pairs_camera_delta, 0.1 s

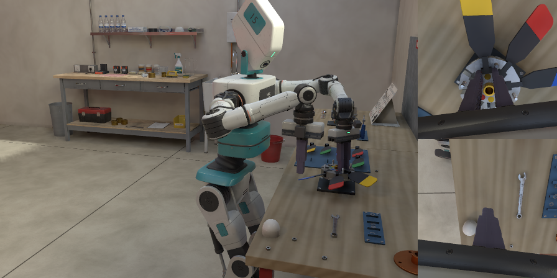R 311 104 1403, 0 97 26, 89 12 -45, 0. L 554 119 1705, 5 98 19, -89 13 -43, 20. Base. Camera 651, -1 -97 -26

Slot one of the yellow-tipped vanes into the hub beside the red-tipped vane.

R: rotation rx=+0.0 ry=+0.1 rz=+0.0 grip=+1 | L: position x=+0 y=+1 z=+0 rotation rx=+0.0 ry=+0.0 rz=+0.1 grip=+10 | base forward=+0 left=+0 turn_left=+0.0
